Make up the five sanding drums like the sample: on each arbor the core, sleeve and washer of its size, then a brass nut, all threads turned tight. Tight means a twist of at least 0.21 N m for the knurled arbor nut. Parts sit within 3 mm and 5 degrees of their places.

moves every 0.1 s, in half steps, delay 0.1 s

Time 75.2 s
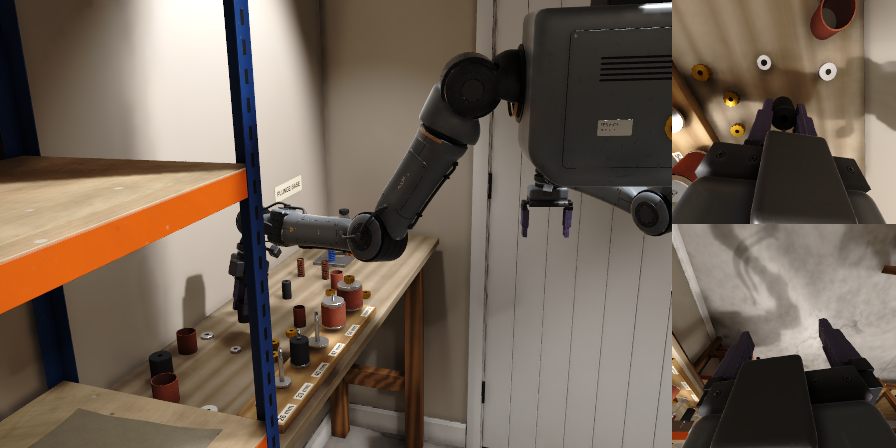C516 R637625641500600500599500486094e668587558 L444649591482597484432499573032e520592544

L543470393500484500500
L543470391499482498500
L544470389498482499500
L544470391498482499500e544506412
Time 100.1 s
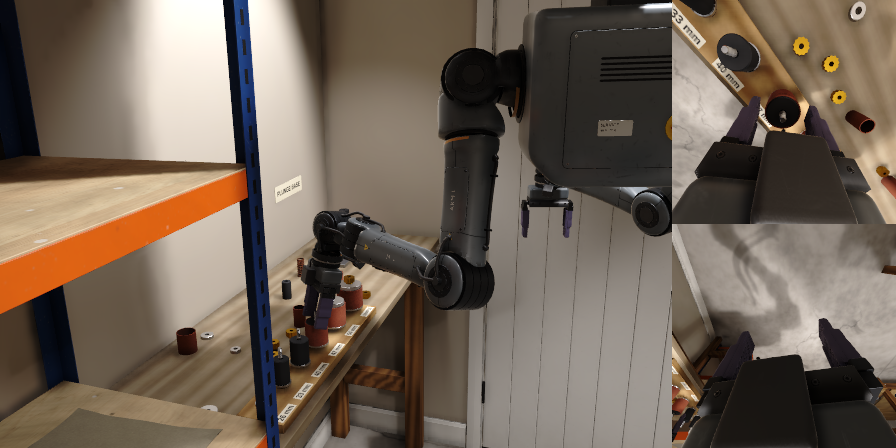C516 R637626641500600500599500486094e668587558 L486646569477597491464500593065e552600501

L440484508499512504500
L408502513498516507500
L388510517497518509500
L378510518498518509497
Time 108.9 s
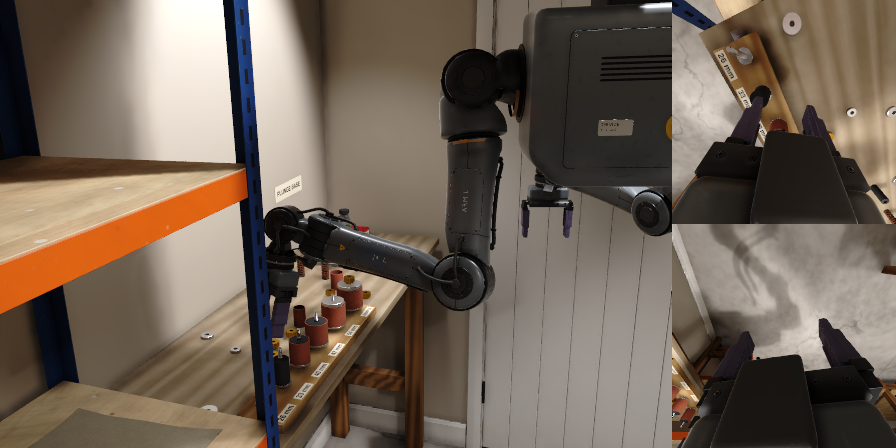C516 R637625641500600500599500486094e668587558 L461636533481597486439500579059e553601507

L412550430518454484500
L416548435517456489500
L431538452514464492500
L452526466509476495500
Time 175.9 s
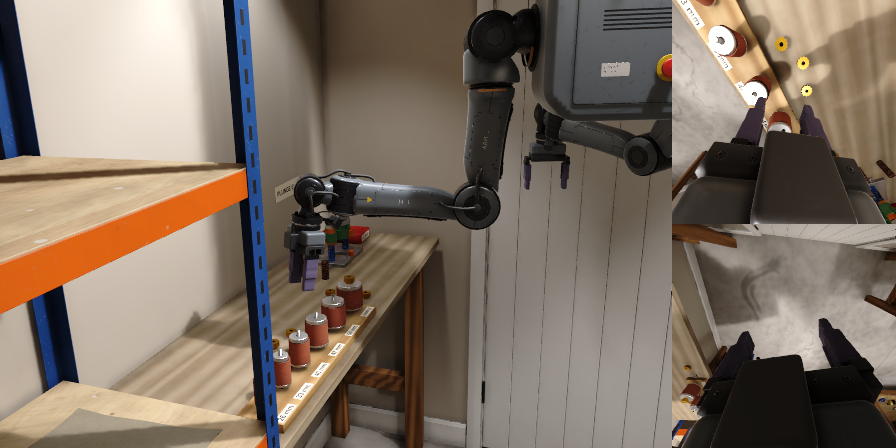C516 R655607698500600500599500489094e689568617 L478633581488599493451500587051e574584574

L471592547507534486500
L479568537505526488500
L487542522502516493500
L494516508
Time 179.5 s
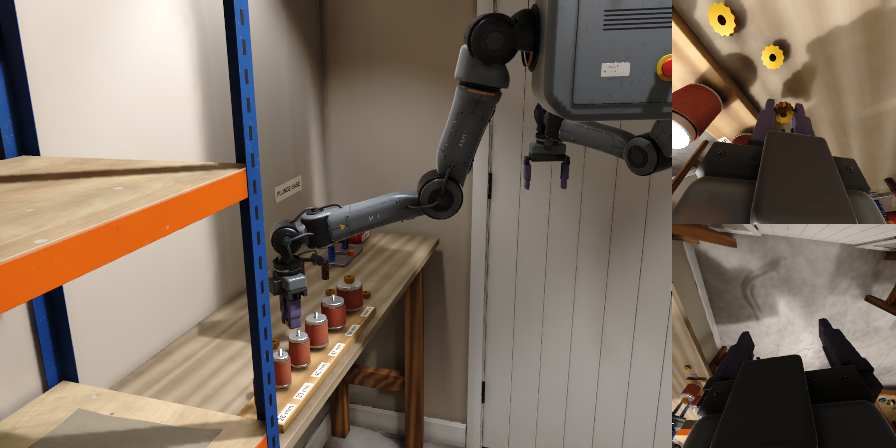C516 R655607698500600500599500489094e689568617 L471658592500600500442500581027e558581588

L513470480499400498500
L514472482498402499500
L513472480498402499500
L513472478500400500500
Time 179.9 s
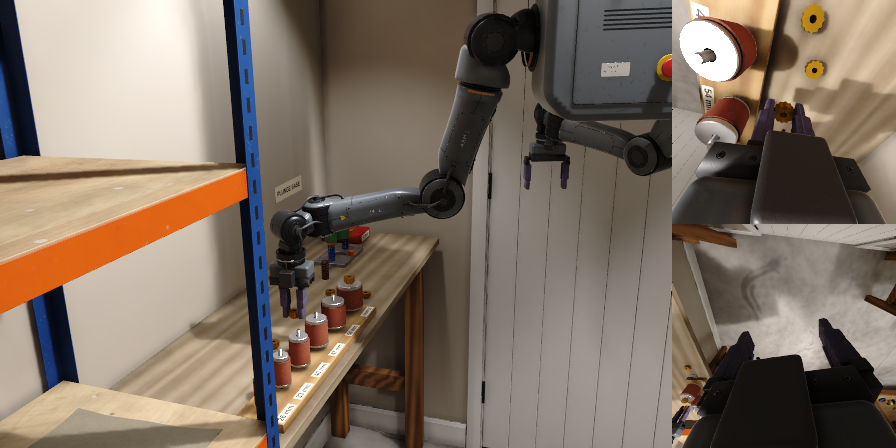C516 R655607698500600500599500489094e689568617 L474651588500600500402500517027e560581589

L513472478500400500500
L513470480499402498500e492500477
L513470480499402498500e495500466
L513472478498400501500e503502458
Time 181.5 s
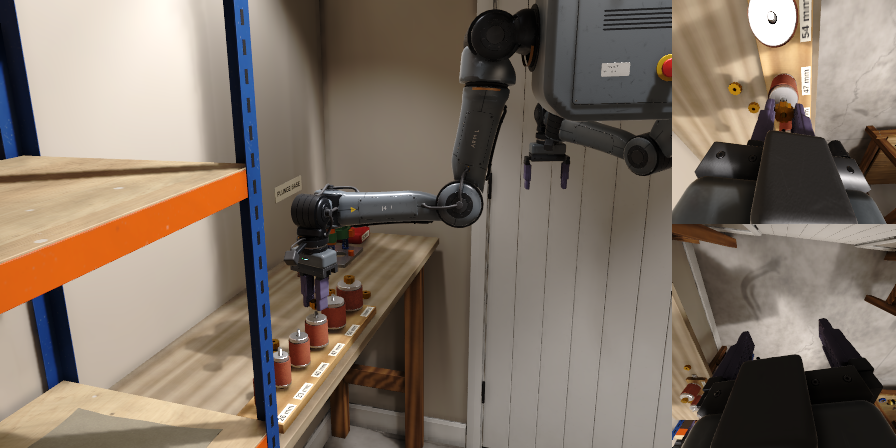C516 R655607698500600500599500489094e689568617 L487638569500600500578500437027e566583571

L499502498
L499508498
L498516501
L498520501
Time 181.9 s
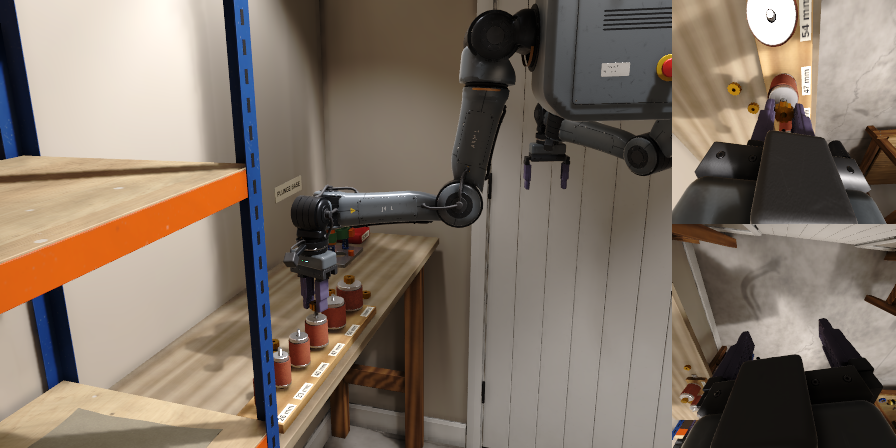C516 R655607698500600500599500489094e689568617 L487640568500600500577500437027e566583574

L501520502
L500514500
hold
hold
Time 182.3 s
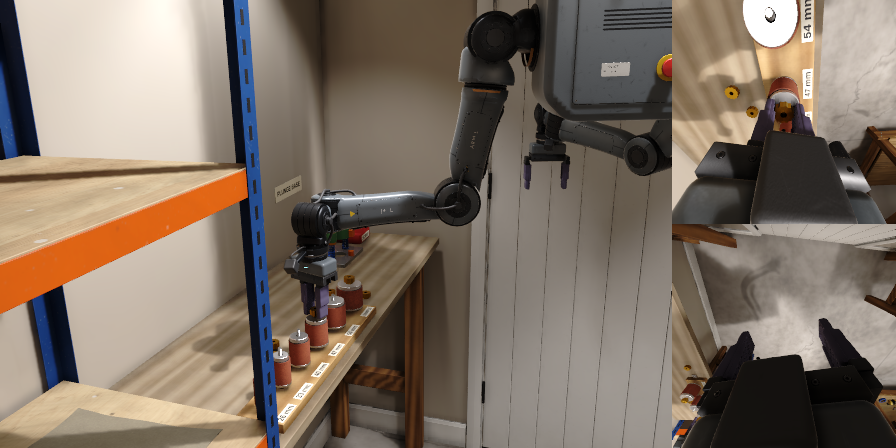C516 R655607698500600500599500489094e689568617 L487643569500600500577500437027e566583578

L499502498500544500500
L499502498500590500500
L499502498498604501500
L499502498498606501500
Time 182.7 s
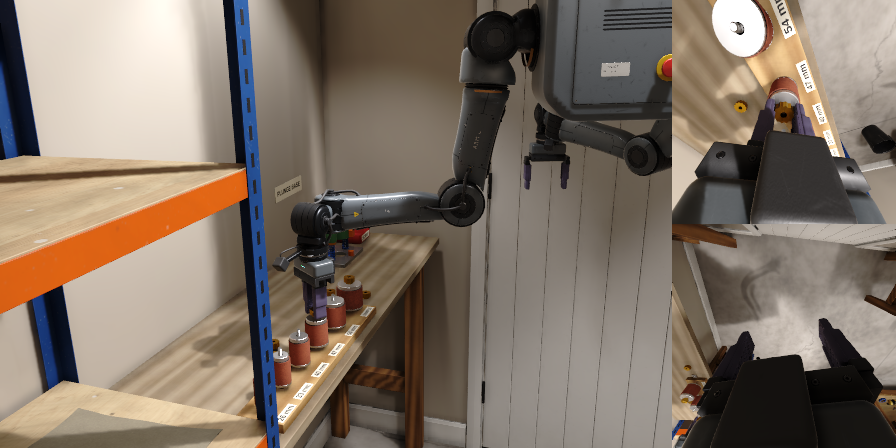C516 R655607698500600500599500489094e689568617 L487643569500600500544500410027e568584578

L499502498500608500500
L499502498500608500500
L499502498500606500500
L499502498500606500500
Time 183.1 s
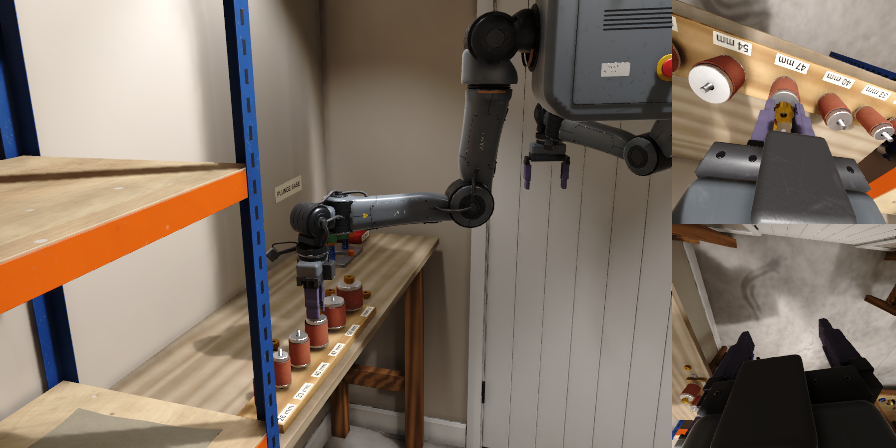C516 R655607698500600500599500489094e689568617 L487643569500600500464500407027e572584578

L499502498500606500500
L499502498500606500500
L499502496500606500500
L499502496500608500500
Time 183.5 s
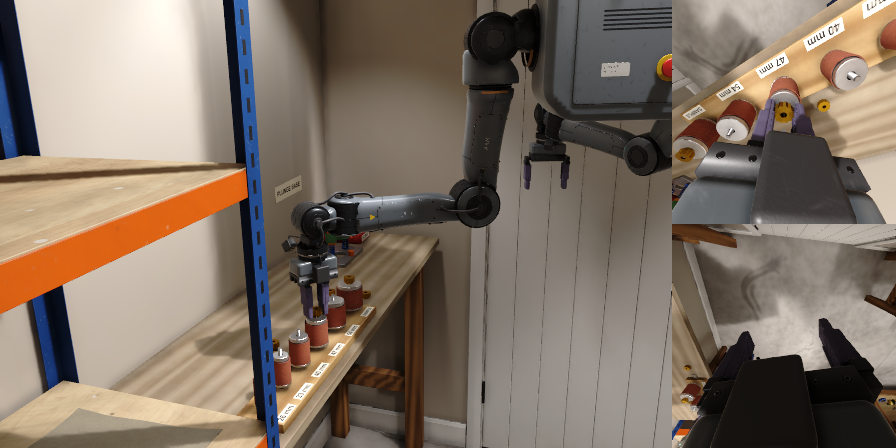C516 R655607698500600500599500489094e689568617 L487643569500600500408500461027e575585579

L499502496500608500500
L499502496500606500500
L499502496500606500500
L497502497500606500500
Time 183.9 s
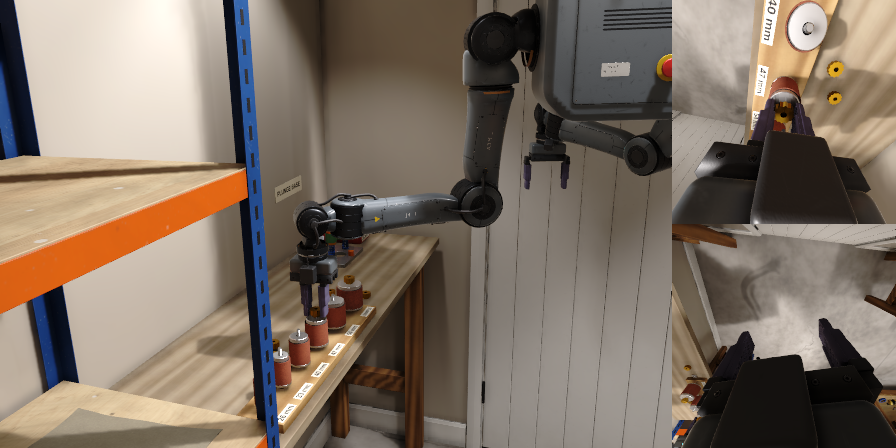C516 R655607698500600500599500489094e689568617 L487643569500600500408500540027e577585580

L497502497500606500500
L497502497500606500500
L497502497500606500500
L497502497501608502500e482498501
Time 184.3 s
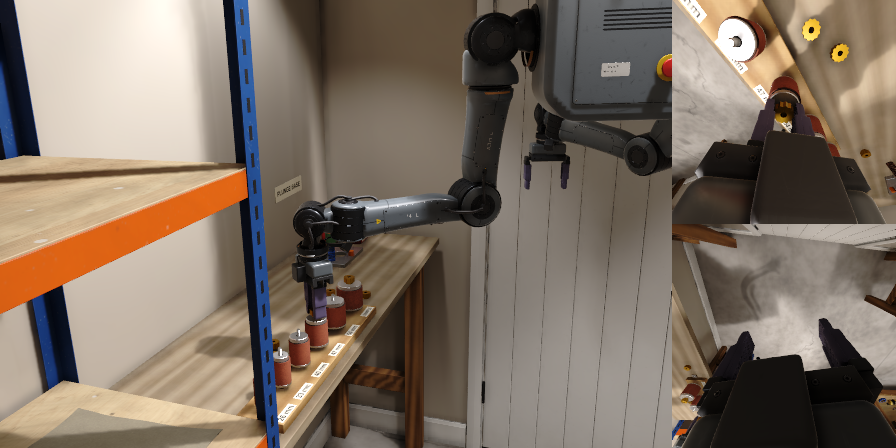C516 R655607698500600500599500489094e689568617 L487643569501600500476500597027e575585581

L497502497501606502500
L498502499500606500500
L498502499500606500500
L498502499500608500500
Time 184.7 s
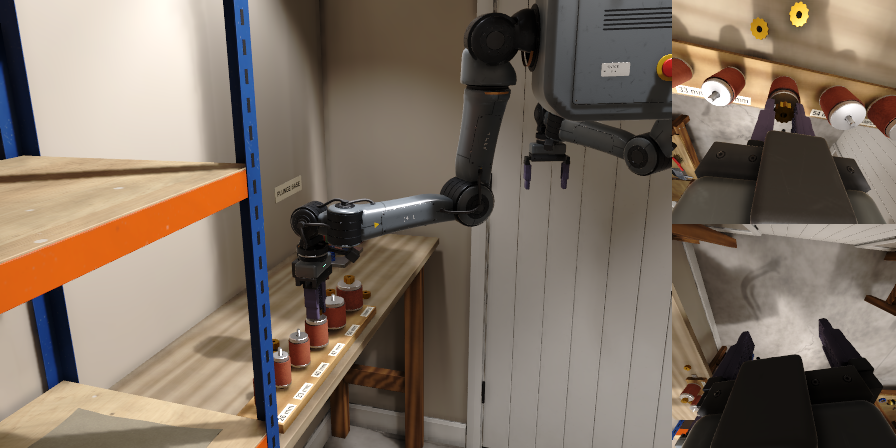C516 R655607698500600500599500489094e689568617 L487643569500600500553500585027e571584582

L498502499500608500500
L498502499501606502500
L498502499501606502500
L498502499500608500500e492498492
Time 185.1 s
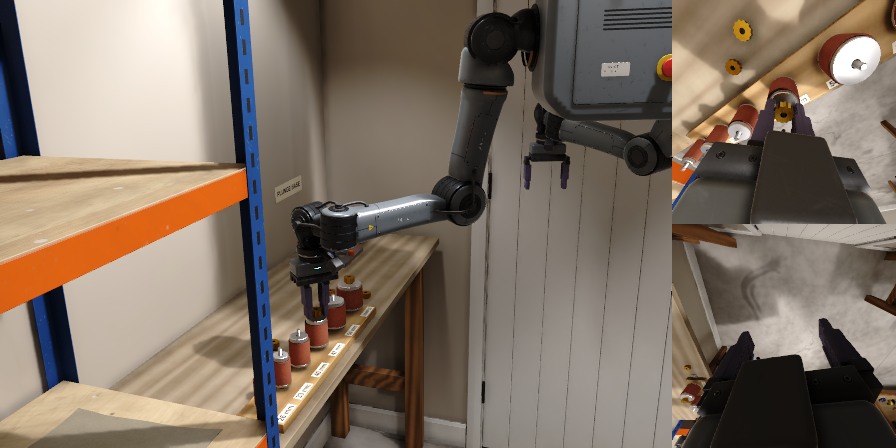C516 R655607698500600500599500489094e689568617 L487643569500600500596500529027e567584581

L498502499498606501500e504500493
L498502499500606500500e502502493
L499502498500606500500e501500496
L499502498501606502500e502500493
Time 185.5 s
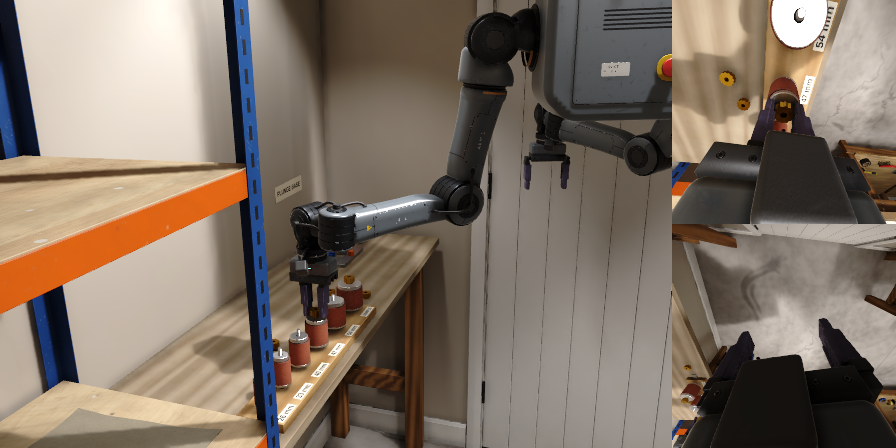C516 R655607698500600500599500489094e689568617 L487643569500600500587500451027e566583581

L499502498500608500500e500500494
L499502498500608500500e503500495
L499502498500606500500e501500496
L499502498500606500500e498500494
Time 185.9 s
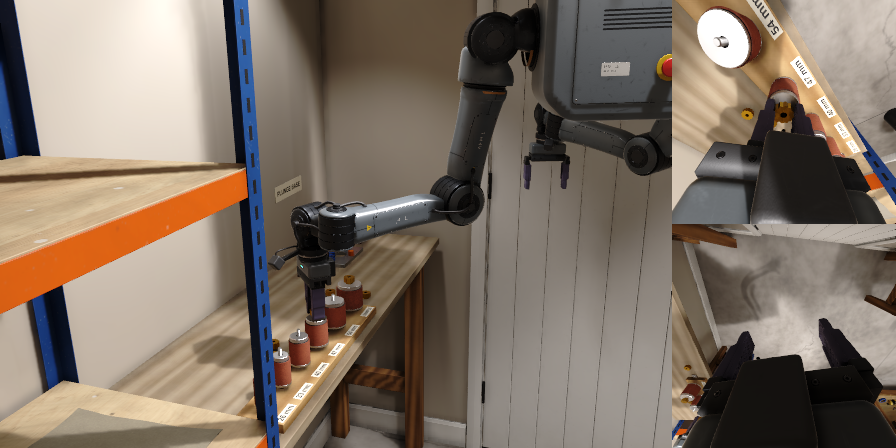C516 R655607698500600500599500489094e689568617 L487643569500600500524500403027e566583580

L499502498500606500500
L499502498500600500500e487498491
L499502498500562500500
L499502498500522500500
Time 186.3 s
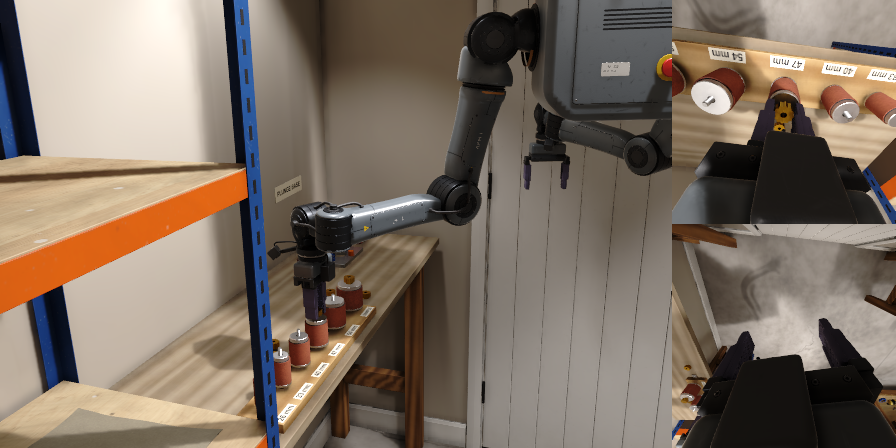C516 R655607698500600500599500489094e689568617 L487643569500600500450500413027e564583580

hold
hold
L499502498500500500510
L499502498500500500509
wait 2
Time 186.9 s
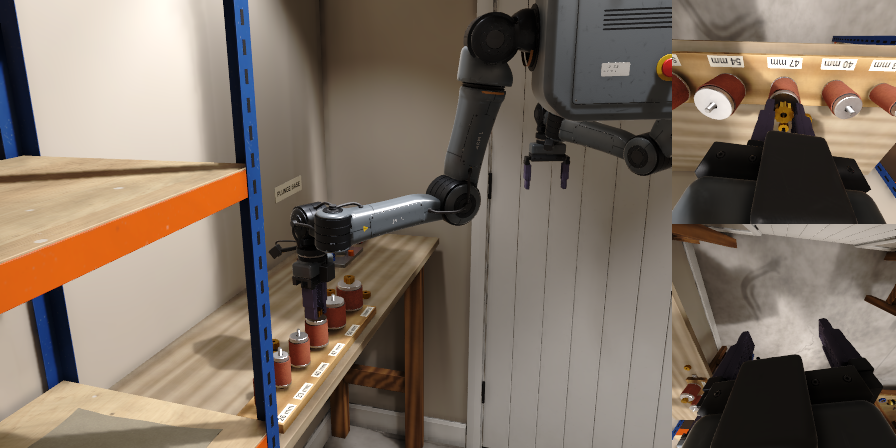C516 R655607698500600500599500489094e689568617 L487643569500600500449500414027e564583580

hold
hold
L500500500500476500500
L500500500500432500500
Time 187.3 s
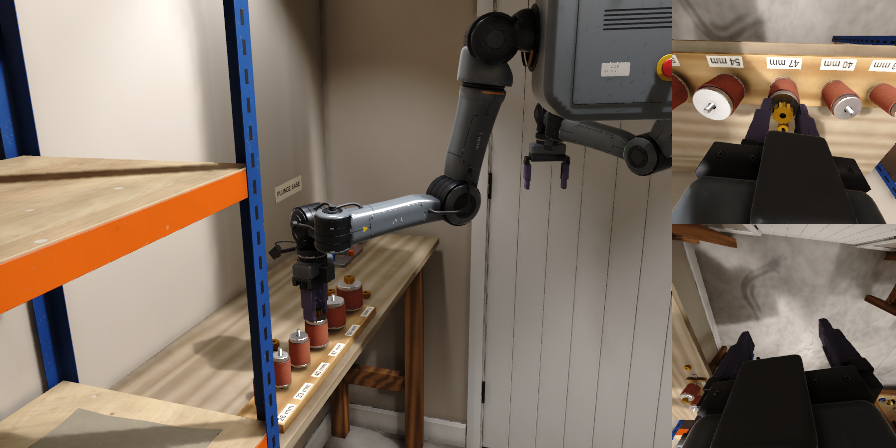C516 R655607698500600500599500489094e689568617 L487644569500600500448500414036e564583579

L502500499500402500500
L502500499500392500500
L500500500498392501500
L498500501498394501500
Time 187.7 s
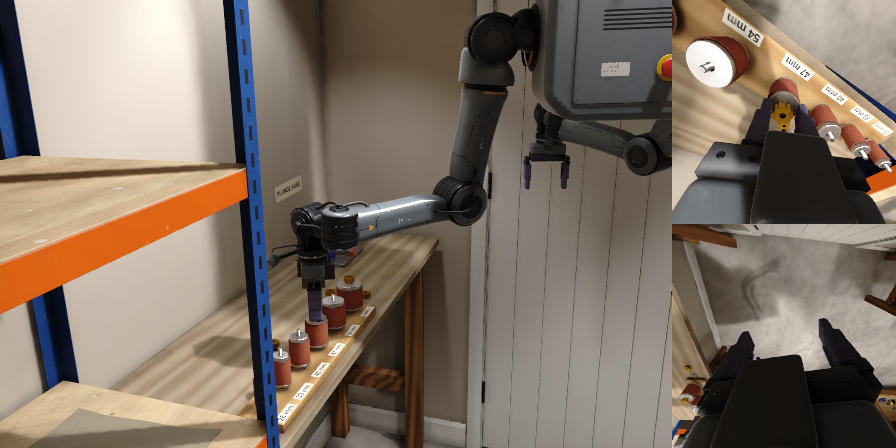C516 R655607698500600500599500489094e689568617 L487644569500600501512500401036e568584581

L499500498498394501500
L500500500500394500500
L500500500500394500500
L500500500498392501500
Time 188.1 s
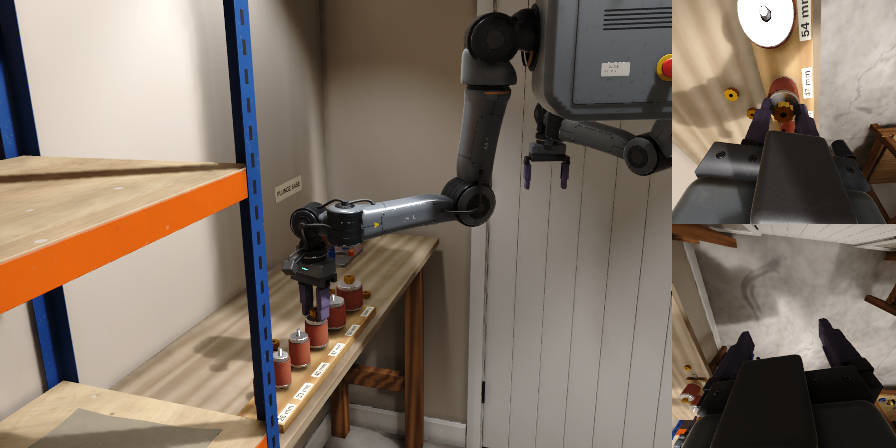C516 R655607698500600500599500489094e689568617 L487643569500600500587500451036e574585582

L500500500498394501500
L500500500500394500500
L500500500500394500500
L500500500498394501500
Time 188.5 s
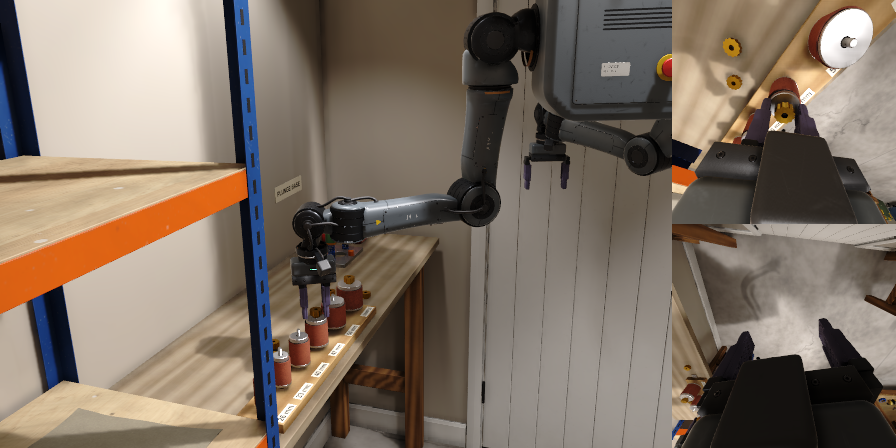C516 R655607698500600500599500489094e689568617 L487643569500600500595500531036e576585581

L500500500498392501500
L500500500500392500500
L500498500500394500500
L500498500500394500500
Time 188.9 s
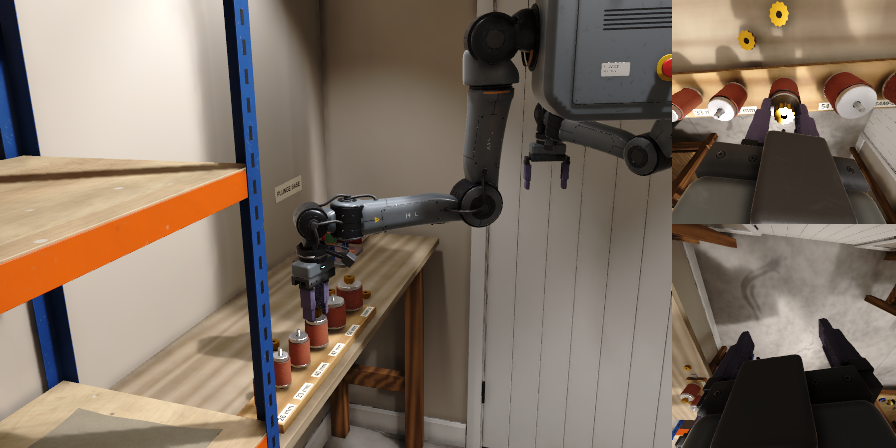C516 R655607698500600500599500489094e689568617 L487643569500600500550500587036e577585580

L499500498500392500500
L500500500500394500500
L500500500500394500500
L500500500499392498500
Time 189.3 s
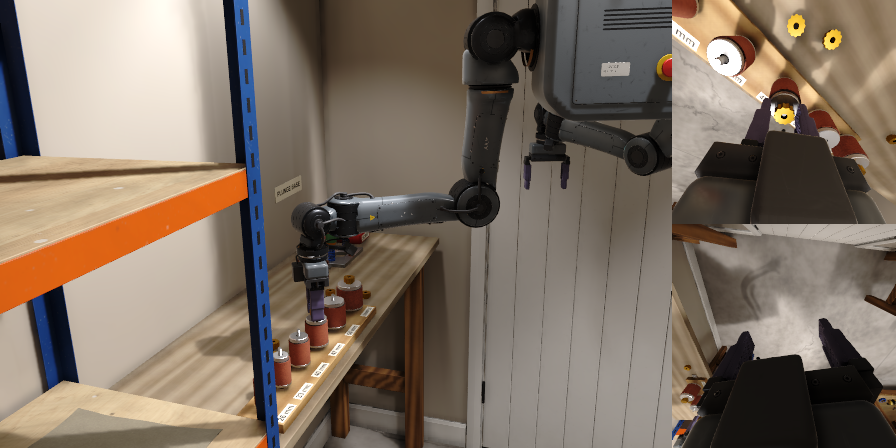C516 R655607698500600500599500489094e689568617 L487643569500600500470500595036e575585579

L500500500499394498500
L500500500500394500500
L500500500500394500500
L500500500500392500500e468496496
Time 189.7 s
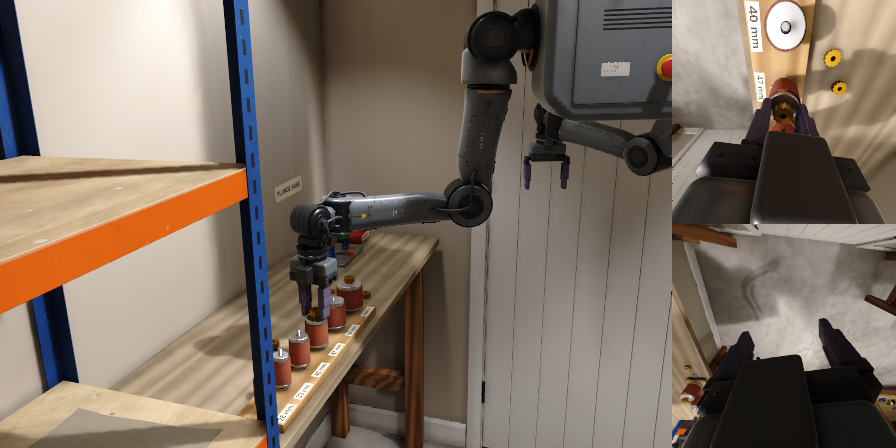C516 R655607698500600500599500489094e689568617 L487643569500600500409500542036e571584579

L498498499498392501500e472496495
L500500500499394498500e486496495
L502500499499394498500e498498499
L502500499500392500500e502500499
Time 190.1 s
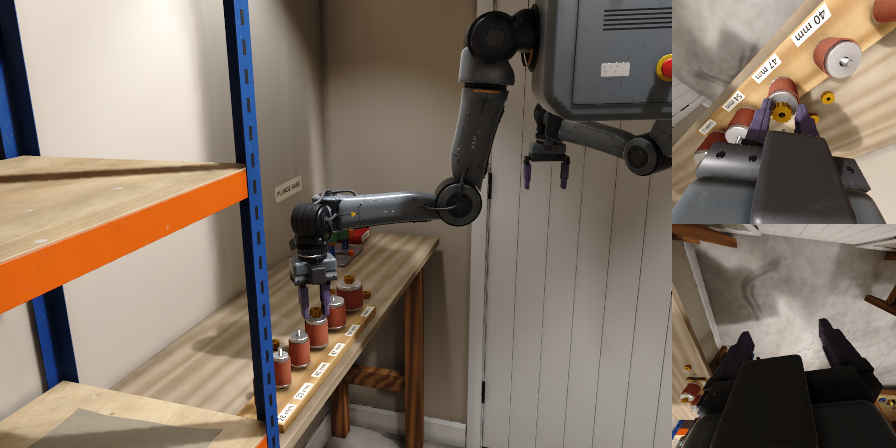C516 R655607698500600500599500489094e689568617 L487643569500600500408500462036e566583578

L500500500500392500500e500502500
L500500500500394500500e499500498
L500500500498394501500e500500500
L500500500500392500500e500500500
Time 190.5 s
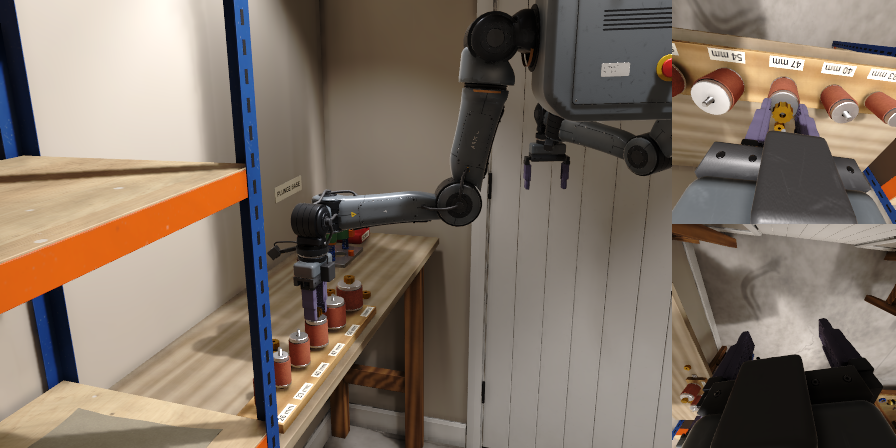C516 R655607698500600500599500489094e689568617 L487643568500600500466500406036e566583578

L500500500500392500500e498500501
L500500500500392500500e496498499
L500500500500394500500e492498500
L500500500500394500500e489498499
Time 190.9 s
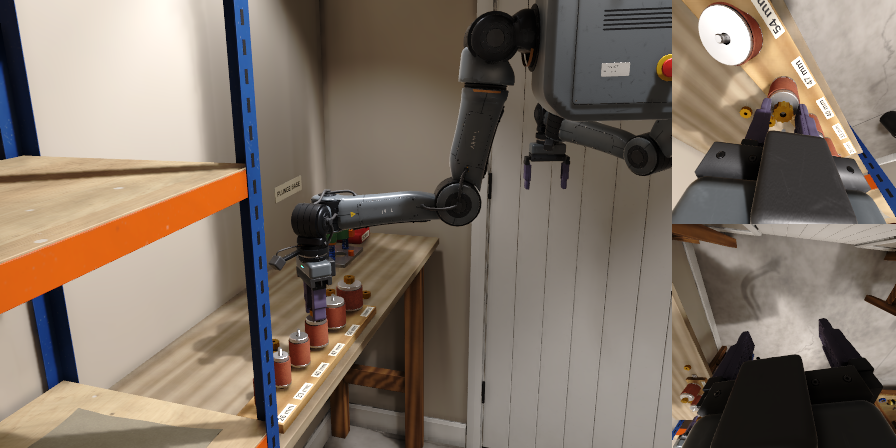C516 R655607698500600500599500489094e689568617 L487643568500600500547500411036e566583578

L498498501500416500500
L498500501500460500500
hold
hold
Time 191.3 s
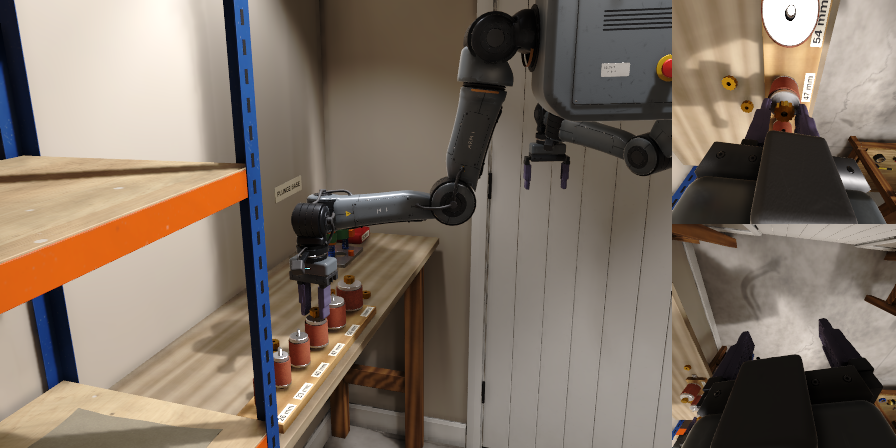C516 R655607698500600500599500489094e689568617 L486643568500600500588500452036e563583578

L500500500500502500478
hold
hold
hold
hold
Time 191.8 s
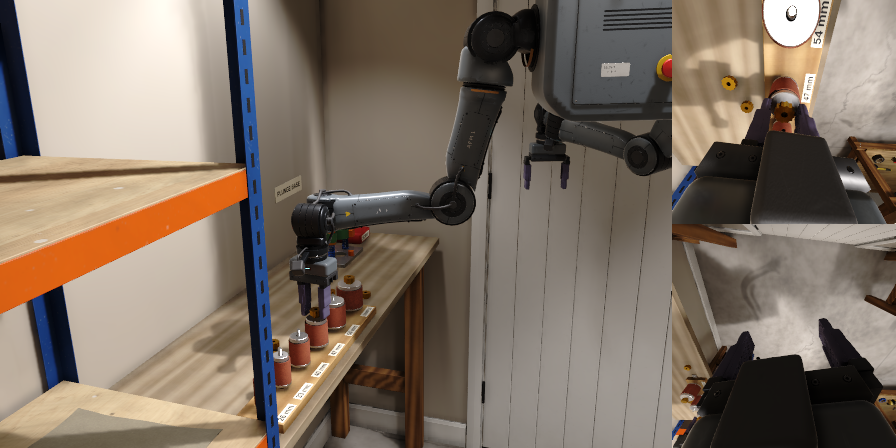C516 R655607698500600500599500489094e689568617 L487643569500600500588500452036e563583578

hold
hold
L500498500500500500500
hold
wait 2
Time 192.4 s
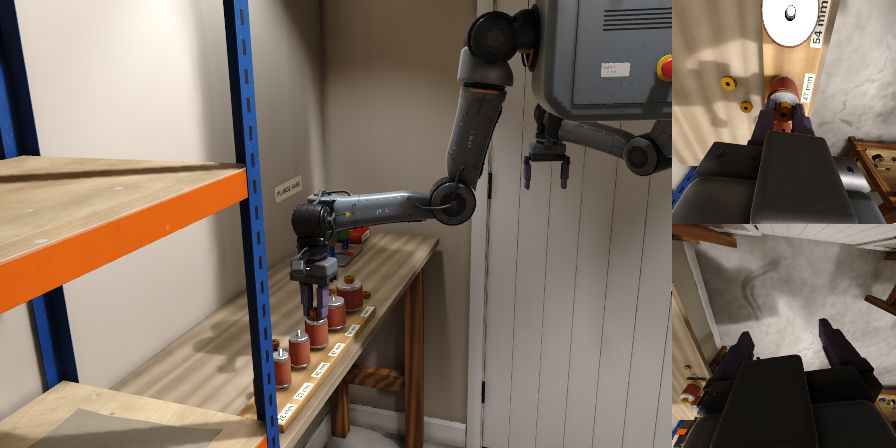C516 R655607698500600500599500489094e689568617 L487643569500600500588500452027e563583578

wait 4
L500496500500544500500
L500498500500590500500e530506496
L500498500500604500500
L500498500500606500500
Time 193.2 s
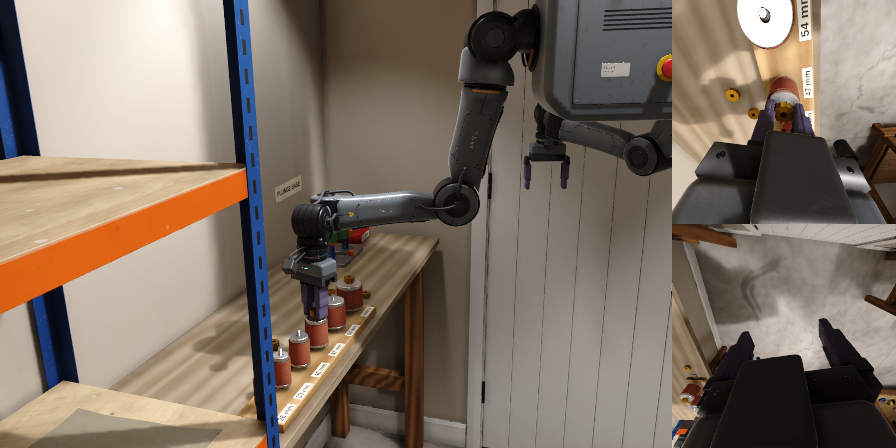C516 R655607698500600500599500489094e689568617 L487643569500600500567500426027e566584578

L500498500500606500500
L500498500500606500500
L500498500500604500500
L501498498500604500500
